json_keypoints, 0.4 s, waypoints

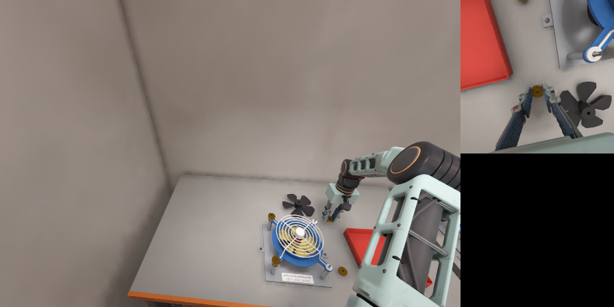R 572 -245 847, -1 0 -100, -7 100 0, 27. Base. Camera 7 144 1574, 81 9 -59, 11 -99 0
{"arm": {"points": [573.2, -244.7, 967.2, 574.1, -268.0, 847.1, 570.7, -221.1, 847.2]}, "base": [0.0, 0.0, 0.000]}

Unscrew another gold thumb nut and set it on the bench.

{"arm": {"points": [573.4, -244.4, 944.2, 567.7, -264.3, 824.4, 577.1, -225.8, 824.1]}, "base": [-0.2, 0.1, 0.000]}
